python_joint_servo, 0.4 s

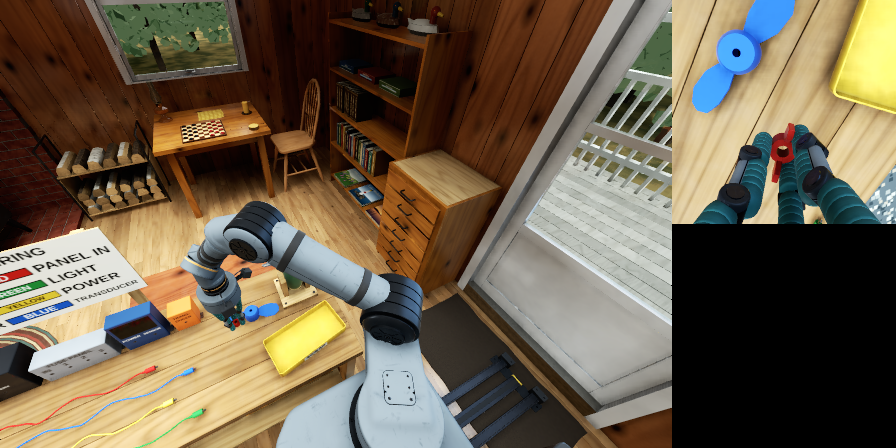R joints 28 -75 58 81 -12 48 -127, 502 243 139, 0 0 -100, -34 -94 0, 21. Torso joints 867. Camera 15 133 926, 65 -32 -69, -44 -90 0
arm.servo_j([0.495, -1.302, 1.009, 1.422, -0.216, 0.833, -2.209])
arm.gripper.move(0.021)
torso.move(0.867)

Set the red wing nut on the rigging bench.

arm.servo_j([0.403, -1.328, 1.221, 1.294, -0.180, 0.725, -2.077])
arm.gripper.move(0.014)
torso.move(0.865)
